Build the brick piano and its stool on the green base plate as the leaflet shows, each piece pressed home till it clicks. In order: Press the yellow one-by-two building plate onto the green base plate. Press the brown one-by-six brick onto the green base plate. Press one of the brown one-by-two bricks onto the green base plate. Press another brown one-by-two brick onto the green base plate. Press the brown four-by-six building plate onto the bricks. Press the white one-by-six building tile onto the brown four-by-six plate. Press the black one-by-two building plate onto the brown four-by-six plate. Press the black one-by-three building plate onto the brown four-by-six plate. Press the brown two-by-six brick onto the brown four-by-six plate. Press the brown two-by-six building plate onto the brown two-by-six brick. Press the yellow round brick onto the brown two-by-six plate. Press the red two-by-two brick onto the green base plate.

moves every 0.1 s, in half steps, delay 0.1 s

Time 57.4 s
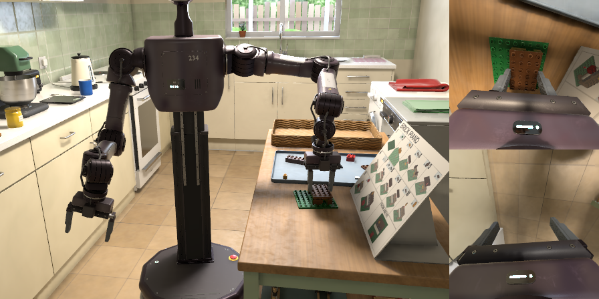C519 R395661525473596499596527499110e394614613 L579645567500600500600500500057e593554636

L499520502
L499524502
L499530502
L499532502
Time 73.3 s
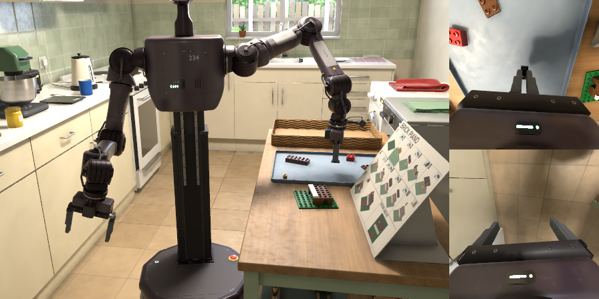C519 R395661524473596499596527499110e394614613 L605640623500600500465500406009e584522677

L443496406500568500500
L443496406500568500500
L445496405500570500500
L446494406500568500500
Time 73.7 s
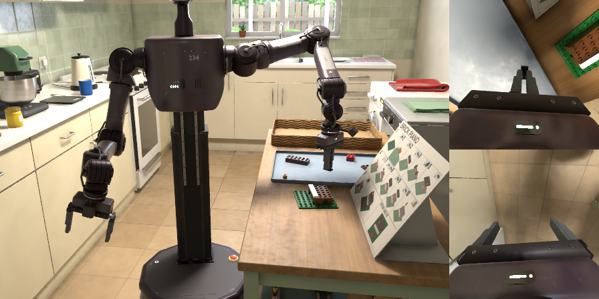C519 R395661524473596499596527499110e394614613 L593640602500600500422500437009e591530665

L447494411500564500500
L451496420500558500500
L461498435498548499500
L471500453498534499500
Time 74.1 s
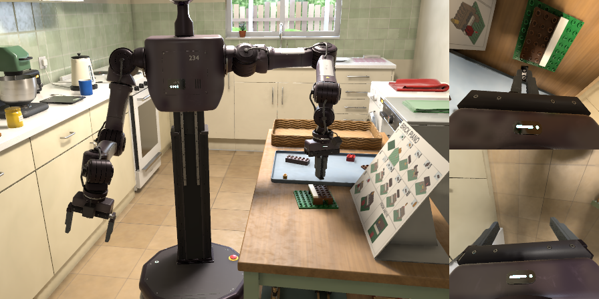C519 R395661524473596499596527499110e394614613 L581639582500600501402500482009e594545650

L482502474500520500500
L492506491500508500500
L497508498
hold
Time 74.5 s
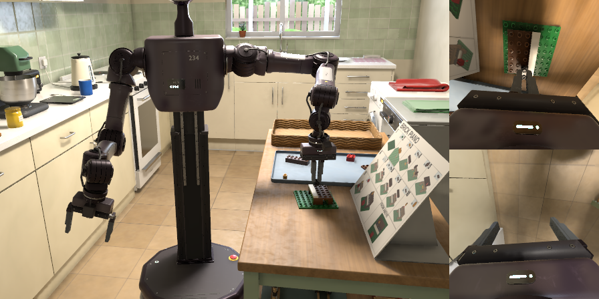C519 R395661524473596499596527499110e394614613 L577640575500600500400500500009e594551643

L498500503
L498500503500502500500
hold
hold
